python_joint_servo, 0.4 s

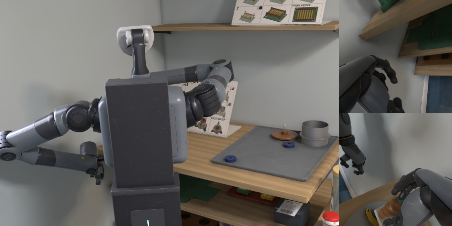R joints 92 44 -83 95 111 -47 -20, 563 70 951, -1 0 -100, 12 99 -1, 49, tips 16 14 123, 27 79 124, 6 79 124, -13 40 67. L joints -6 75 -48 131 -2 -54 85, 401 258 722, 0 0 -100, -100 -9 0, 16, tips 18 -24 107, 26 -69 109, 6 -44 75, -13 -40 67. Torso joints 597. Base. Camera -1278 -102 1530, 96 1 -29, -1 -100 -7
right.servo_j([1.607, 0.775, -1.452, 1.662, 1.945, -0.813, -0.352])
right.gripper.move(0.049)
right.move_thumb(0.016, 0.014, 0.123)
right.move_index(0.027, 0.079, 0.124)
right.move_middle(0.006, 0.079, 0.124)
right.move_ring(-0.013, 0.040, 0.067)
left.servo_j([-0.099, 1.318, -0.841, 2.291, -0.038, -0.940, 1.478])
left.gripper.move(0.016)
left.move_thumb(0.018, -0.024, 0.107)
left.move_index(0.026, -0.069, 0.109)
left.move_middle(0.006, -0.044, 0.075)
left.move_ring(-0.013, -0.040, 0.067)
torso.move(0.597)
base.move(0.000, 0.000, 0.000)

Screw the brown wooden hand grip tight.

right.servo_j([1.531, 0.440, -1.202, 1.100, 2.170, -1.483, -1.342])
right.move_thumb(0.016, 0.013, 0.123)
right.move_index(0.026, 0.079, 0.124)
left.servo_j([-0.100, 1.315, -0.843, 2.286, -0.042, -0.936, 1.479])
left.move_index(0.026, -0.068, 0.109)
left.move_middle(0.006, -0.044, 0.074)
torso.move(0.599)
